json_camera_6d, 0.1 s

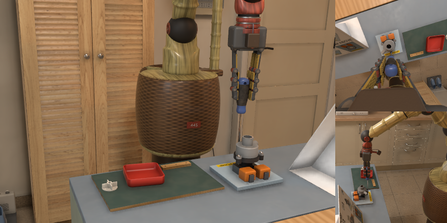R 210 -55 1022, -2 96 28, -98 3 -18, 30. Base. Camera 445, 2 -97 -26
{"arm": {"position": [0.210, -0.055, 1.022], "rotation": [0.179, 0.274, -0.945, -0.984, 0.034, -0.177], "gripper": 0.030}, "base": [0.000, 0.000, 0.000]}

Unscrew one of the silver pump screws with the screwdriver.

{"arm": {"position": [0.211, -0.053, 1.024], "rotation": [0.636, 0.218, -0.740, -0.771, 0.150, -0.619], "gripper": 0.021}, "base": [0.000, 0.000, 0.000]}
